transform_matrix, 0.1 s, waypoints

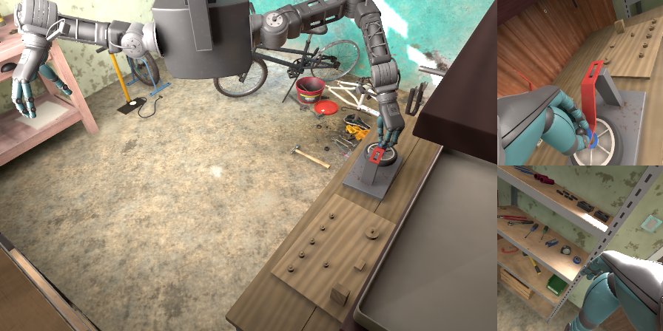R 454 -395 403, 9 12 -99, 85 -53 1, 96, tips 15 -12 123, 21 106 124, 4 106 125, -13 107 122. L 391 586 112, -1 -1 -100, -98 -22 1, 9, tips 15 -34 124, 24 -57 125, 7 -60 126, -10 -42 56. Base. Camera 1237 128 882, -71 -1 -70, 5 100 -6
right matrix: 0.526 0.846 0.090 0.454 0.837 -0.534 0.117 -0.395 0.147 0.013 -0.989 0.403; gripper: 0.096; thumb: 0.015 -0.012 0.123; index: 0.021 0.106 0.124; middle: 0.004 0.106 0.125; ring: -0.013 0.107 0.122
left matrix: 0.216 -0.976 -0.005 0.391 -0.976 -0.216 -0.006 0.586 0.005 0.007 -1.000 0.112; gripper: 0.009; thumb: 0.015 -0.034 0.124; index: 0.024 -0.057 0.125; middle: 0.007 -0.060 0.126; ring: -0.010 -0.042 0.056
base: 0.000 0.000 0.000

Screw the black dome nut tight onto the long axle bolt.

right matrix: 0.527 0.845 0.089 0.454 0.837 -0.534 0.117 -0.396 0.146 0.013 -0.989 0.403
left matrix: -0.142 -0.990 -0.005 0.392 -0.990 0.142 -0.006 0.586 0.007 0.004 -1.000 0.112; gripper: 0.000; thumb: 0.013 -0.040 0.122; index: 0.023 -0.055 0.124; middle: 0.006 -0.055 0.124; ring: -0.010 -0.043 0.056
base: 0.001 0.000 0.000
